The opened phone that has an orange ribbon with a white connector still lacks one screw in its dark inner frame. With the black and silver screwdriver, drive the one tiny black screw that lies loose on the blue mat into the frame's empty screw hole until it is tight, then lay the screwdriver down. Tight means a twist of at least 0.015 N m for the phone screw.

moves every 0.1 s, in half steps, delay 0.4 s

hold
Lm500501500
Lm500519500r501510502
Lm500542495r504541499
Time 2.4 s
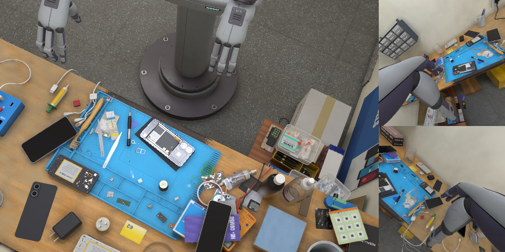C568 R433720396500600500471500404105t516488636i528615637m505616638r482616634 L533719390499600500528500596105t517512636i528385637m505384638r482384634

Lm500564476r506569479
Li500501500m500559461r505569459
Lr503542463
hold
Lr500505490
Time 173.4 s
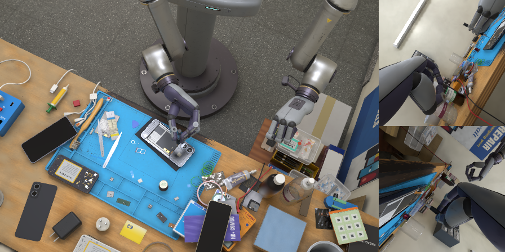C568 R508765346482507402598509482005t516540637i523562638m506561637r488559634 L578760339486570430564560547000t517457611i523445612m505467585r489471576

R502504499500504500500 Lm500499503r500500502
R500504500 Lm500499506r500500505
Lt501495497i500504497m500499506r500500505
Lt501492495i499508494m500500501r500500501
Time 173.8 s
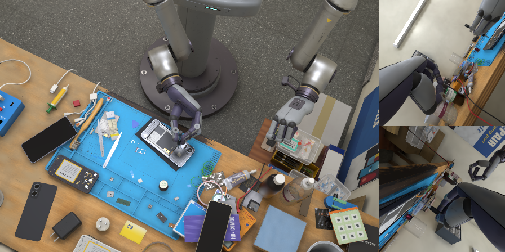C568 R509767346476507403597509476005t516540637i523562638m505561637r488559634 L578760339486570430564560547000t516457611i523446612m505468580r489472571

Lt501492495m500500497r500500497
Lt501496498i500503498m500501495r500500495
Lt501500500i500499500m500501495
Lt500503501i500497502m500501496
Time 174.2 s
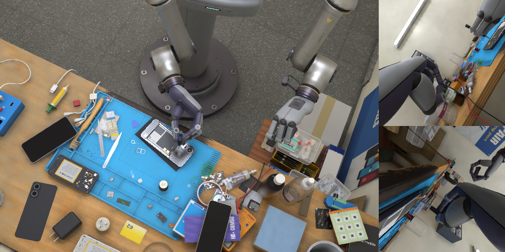C568 R509768346474507404596509475005t516540637i523562638m506561637r488559634 L578760339486570430564560547000t516457612i523445612m505467585r489472575

Lm500500501r500500501
Lt500502501i500499501m500499505r500500504
R499502498 Lt501497499i500503498m500499507r500500506
Lt502492497i500507496m500499504r500500503
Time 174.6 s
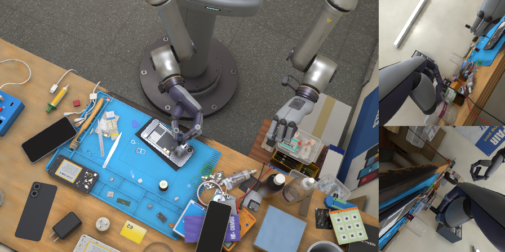C568 R509768346474507404596509475005t516540637i523562638m506561637r488559634 L578760339486570430564560547000t516456611i523446611m505468581r489472571

R500502500 Lt502490495i499508494m500500499r500500499
R500502500 Lt501495497i500504497m500501495r500500495
R500504500 Lt501500500i500500501m500501495r500500495
Lt500502501i500498502m500501495
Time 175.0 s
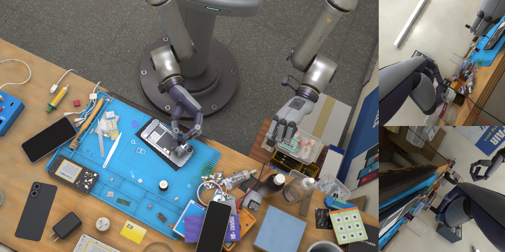C568 R509768346474507404596509475005t516540637i523562638m506561637r488559634 L578760339486570430564560547000t516459612i524444613m505468583r489472573

Li500498501m500500501r500500501
Lt500501500m500499505r500500504
Lt500500499i500501499m500499507r500499506
Lt501495497i500504497m500499505
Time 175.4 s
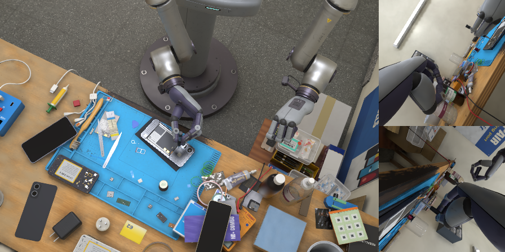C568 R509768346474507404596509475005t516540637i523562638m505561637r488559634 L578760339486570430564560547000t516456611i523446612m505468582r489472572

Lt501491495i499508494m500499500r500500501
Lt501493497i499506496m500501495r500500495
Lt501498499i500501499
R499502503 Lt501502501i500498502m500501495r500501496
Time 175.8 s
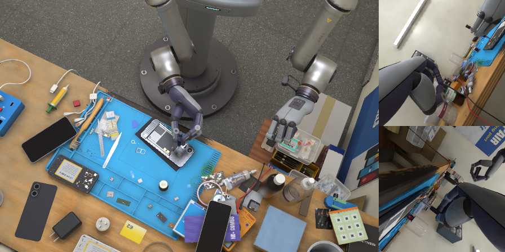C568 R509768346474507404596509475005t516540637i523562638m506561637r488559634 L578760339486570430564560547000t516458612i523445613m506468585r489471575

Li500498501m500500499r500500499
Lm500499503r500500502
R500504500 Lm500499506r500500505
R500506500 Lt501496498i500504497r500500505
Lt501492495i499507494m500500501r500500501
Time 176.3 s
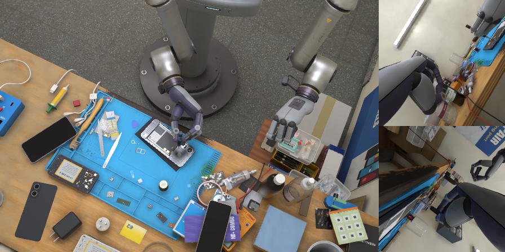C568 R509768346474507404596509475005t516540637i523562638m505561637r488559634 L578760339486570430564560547000t516456611i523446612m506468582r489471572

R500508500 Lt501492496i499507495m500500497r500500497
Lt501496498i500503498m500501495r500500495
Lt500500501i500499501m500501495r500501496
R499508503 Lt500503501i500497502m500500495
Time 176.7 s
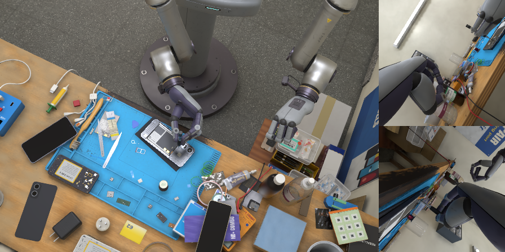C568 R509768346474506404596509475005t516540637i523562638m505561637r488558634 L578760339486570430564560547000t517457612i523445612m506468585r489472575

Li500498501m500500501r500500501
Lm500499505r500499504
Lt501497499i500503498m500499507r500499506
R499510503 Lt501492497i499507496m500499504r500499503
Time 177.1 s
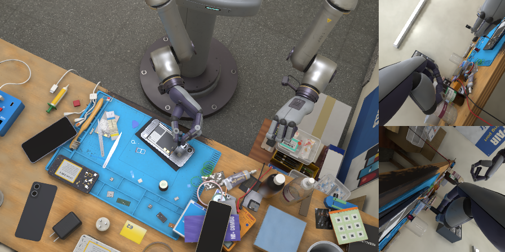C568 R509768346474506404596509475005t516540637i523562638m505561637r488559634 L578760339486570430564560547000t516456611i523446611m505468582r489472572

R499512503503502501500 Lt502490495i500508494m500500499r500500499
R501514502503504501500 Lt501495497i500504497m500501495r500500495
R501514502502510499500 Lt501500500i500500501m500501495
R503512501502514499500 Lt500502501i500498502m500501495r500501497
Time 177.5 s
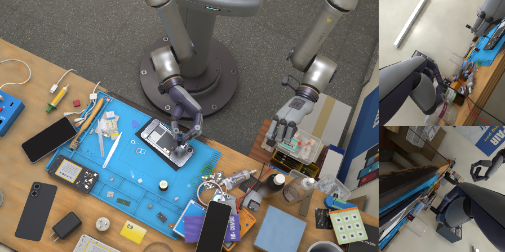C568 R509768346474506404596509475005t516540637i523562638m506561637r488559634 L578760339486570430564560547000t516458612i524444612m505468584r489472574

R503512501503516501500 Li500498501m500500501r500500501
R503512501503516501500 Lm500499505r500500504
Lt501498498i500502498m500499507r500499506
Rt504534485r500494497 Lt501494496i499506495m500499504r500500503
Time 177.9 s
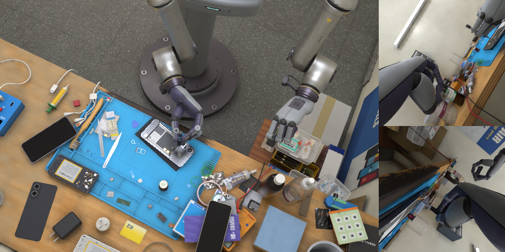C568 R509769346470506405595509471005t515540637i523562638m505561637r488559634 L578760339486570430564560547000t516456611i523446612m506468581r489471572

R499510503 Lt502492495i500508494m500500499r500500498
Lt501495498i500504498m500501495r500500495
Lt501500501i500500501m500501495r500500495
R499506503 Lt500502501i500498502m500501495r500501497
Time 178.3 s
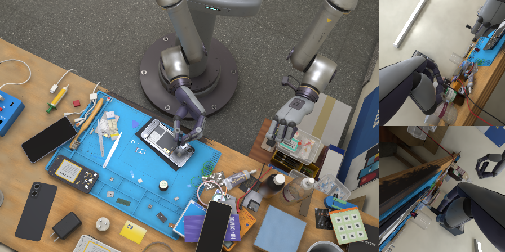C568 R509769346462506408592509462005t514539637i523561638m506561637r488559634 L578760339486570430564560547000t516457612i524444613m505468583r489472574

R498502501 Li500498501m500500501r500500501
R499498498 Lm500499504r500500504
R499494498502502499500 Lt501498499i500502498m500499507r500499506
R499492498503502496500 Lt501493497i499506496m500499504r500500503
